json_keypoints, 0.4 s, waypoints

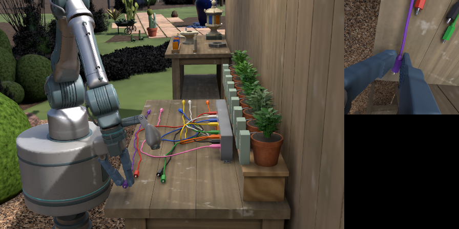R 295 -454 37, 22 -2 -98, 97 -5 22, 12. Base. Camera 425 -1588 610, 0 95 -31, 100 -1 -3
{"arm": {"points": [269.4, -451.3, 154.4, 279.8, -453.3, 33.8, 310.9, -455.0, 40.7]}, "base": [0.0, 0.0, 0.000]}

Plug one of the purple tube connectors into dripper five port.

{"arm": {"points": [331.2, -443.7, 224.6, 346.6, -437.8, 105.3, 364.5, -430.1, 109.7]}, "base": [0.1, 0.0, 0.000]}
